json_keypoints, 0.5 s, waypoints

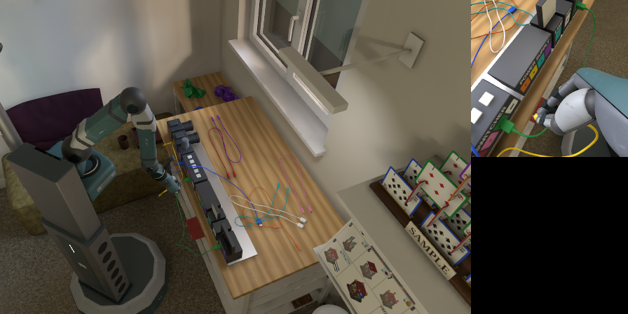R 304 -289 903, 66 10 -74, -48 -71 -52, 0, tips 16 38 124, 21 46 124, 4 55 125. Base. Camera -577 -974 2351, 61 27 -75, 44 -90 4
{"arm": {"points": [225.0, -301.6, 992.1, 309.0, -282.2, 908.0, 299.5, -296.4, 897.6], "thumb": [16.0, 37.5, 123.9], "index": [21.3, 46.2, 124.0], "middle": [3.9, 54.5, 125.2]}, "base": [0.0, 0.0, 0.000]}

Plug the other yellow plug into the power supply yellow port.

{"arm": {"points": [176.0, -317.5, 909.8, 280.5, -352.8, 861.4, 268.9, -364.5, 849.2], "thumb": [16.5, 54.3, 117.8], "index": [19.7, 37.0, 119.5], "middle": [4.6, 46.0, 121.2]}}
